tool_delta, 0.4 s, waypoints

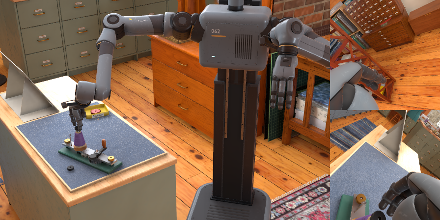R -394 927 1710, 0 100 0, -46 0 89, 28, tips 17 25 123, 26 69 124, 6 69 124, -13 40 67. L 352 662 1376, 1 100 0, 28 0 96, 96, tips 17 13 122, 29 -106 123, 6 -107 125, -18 -107 121. Base. Camera 1094, -1 45 89, 100 3 0

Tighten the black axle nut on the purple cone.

R499499501500500500501t500500500i500500500m500500500r500500500 L500500500 B500500500
